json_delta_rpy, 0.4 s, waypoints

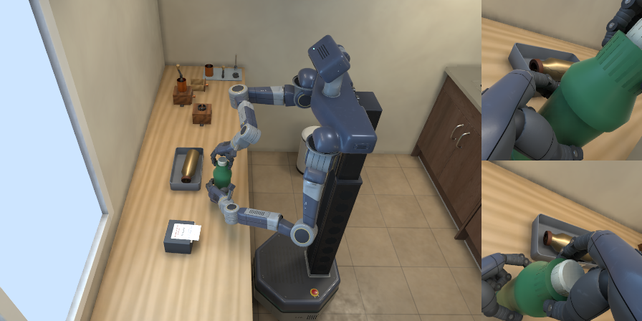R 445 8 223, 1 -1 -100, 91 -42 1, 50, tips 15 15 124, 23 80 126, 7 81 126, -10 43 56, -22 42 51. L 447 14 108, -29 -89 -34, -95 31 0, 71, tips 15 -6 125, 24 -92 126, 6 -92 125, -10 -42 57, -22 -41 52. Base. Camera 416 1204 1346, -3 -74 -67, -100 1 3

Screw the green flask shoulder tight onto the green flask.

{"right": {"position": {"x": -0.2, "y": 0.7, "z": -0.5}, "rotation": {"roll": -0.1, "pitch": 1.3, "yaw": 5.6}, "grip": 0.59, "thumb": {"thumb_x": -0.9, "thumb_y": -4.2, "thumb_z": 0.1}, "index": {"index_x": 0.3, "index_y": 3.9, "index_z": 0.2}, "middle": {"middle_x": -0.6, "middle_y": 4.0, "middle_z": 0.2}, "ring": {"ring_x": -0.1, "ring_y": 0.2, "ring_z": -0.1}, "little": {"little_x": 0.4, "little_y": 0.0, "little_z": -0.1}}, "left": {"position": {"x": 0.6, "y": 0.2, "z": -0.1}, "rotation": {"roll": 0.0, "pitch": 0.0, "yaw": 0.1}, "grip": 0.58, "thumb": {"thumb_x": 3.1, "thumb_y": -42.9, "thumb_z": -9.2}, "index": {"index_x": -1.3, "index_y": 21.4, "index_z": -0.8}, "middle": {"middle_x": 0.0, "middle_y": 20.5, "middle_z": -3.0}, "ring": {"ring_x": -0.2, "ring_y": -0.2, "ring_z": -0.2}, "little": {"little_x": 0.7, "little_y": 0.8, "little_z": 0.7}}, "base": {"forward": -0.1, "left": 0.0, "turn_left": 0.0}}
